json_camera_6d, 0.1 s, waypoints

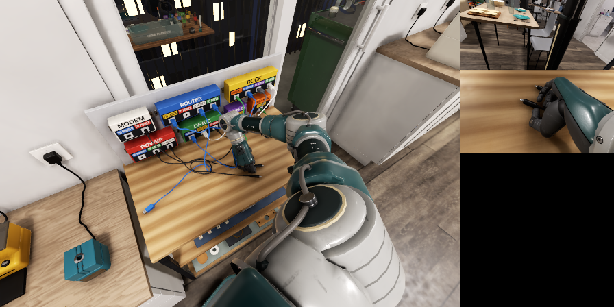R 103 56 806, 44 54 72, 5 79 -61, 6, tips 18 32 106, 18 62 108, 7 43 75, -10 40 66, -21 39 59. Base. Head -46 52. Camera 671, 0 -62 -79
{"arm": {"position": [0.103, 0.056, 0.806], "rotation": [0.898, -0.304, -0.317, 0.050, 0.787, -0.614], "gripper": 0.006, "thumb": [0.018, 0.032, 0.106], "index": [0.018, 0.062, 0.108], "middle": [0.007, 0.043, 0.075], "ring": [-0.010, 0.040, 0.066], "little": [-0.021, 0.039, 0.059]}, "base": [0.000, 0.000, 0.000], "head": [-0.800, 0.900]}

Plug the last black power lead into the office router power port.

{"arm": {"position": [0.103, 0.060, 0.811], "rotation": [0.898, -0.306, -0.316, 0.052, 0.787, -0.614], "gripper": 0.006, "thumb": [0.018, 0.032, 0.106], "index": [0.018, 0.062, 0.108], "middle": [0.007, 0.043, 0.075], "ring": [-0.010, 0.041, 0.066], "little": [-0.021, 0.039, 0.059]}, "base": [0.001, 0.000, 0.001], "head": [-0.796, 0.901]}
